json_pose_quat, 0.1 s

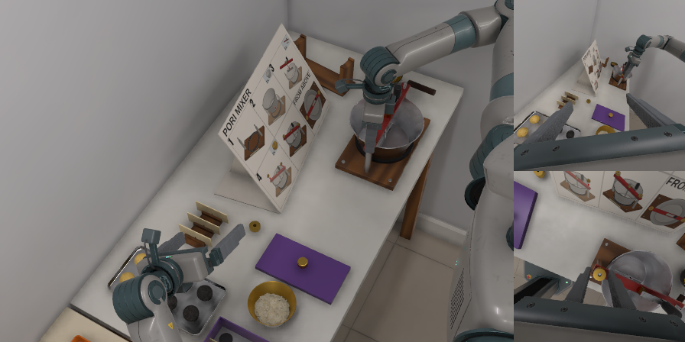R 342 -485 143, 0 -1 -100, 2 -100 1, 42. L 610 -14 334, -14 -84 -52, -92 -9 39, 128. Base. Camera 287 627 1448, 19 -58 -79, -97 -24 -5
{"right": {"position": [0.342, -0.485, 0.143], "rotation": [0.003, 1.000, 0.011, -0.001], "gripper": 0.042}, "left": {"position": [0.610, -0.014, 0.334], "rotation": [0.438, 0.703, -0.515, 0.218], "gripper": 0.128}, "base": [0.000, 0.000, 0.000]}

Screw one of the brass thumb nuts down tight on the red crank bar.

{"right": {"position": [0.343, -0.484, 0.144], "rotation": [0.002, 0.984, 0.181, -0.001]}, "left": {"position": [0.610, -0.014, 0.333], "rotation": [0.438, 0.704, -0.515, 0.218]}}
